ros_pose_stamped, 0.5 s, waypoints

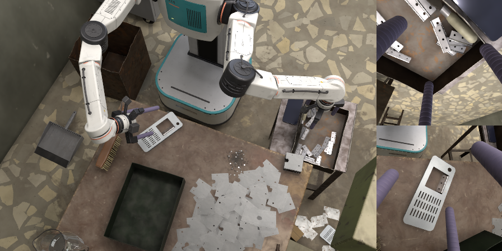R 603 60 887, -67 33 -66, -51 45 74, 116. L 235 670 720, 0 -1 -100, -53 -85 0, 116. Camera 1058 568 2361, -31 -22 -93, -44 90 -7
right_pose: {position: {x: 0.6030, y: 0.0598, z: 0.8871}, orientation: {x: 0.411, y: -0.814, z: -0.327, w: 0.247}}
right_gripper: {position: 0.1160}
left_pose: {position: {x: 0.2353, y: 0.6703, z: 0.7200}, orientation: {x: 0.961, y: -0.278, z: 0.001, w: 0.002}}
left_gripper: {position: 0.1160}

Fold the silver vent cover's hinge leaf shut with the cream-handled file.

right_pose: {position: {x: 0.6175, y: 0.0721, z: 0.8276}, orientation: {x: 0.492, y: -0.795, z: -0.301, w: 0.188}}
left_pose: {position: {x: 0.2346, y: 0.6702, z: 0.7165}, orientation: {x: 0.961, y: -0.277, z: 0.001, w: 0.001}}
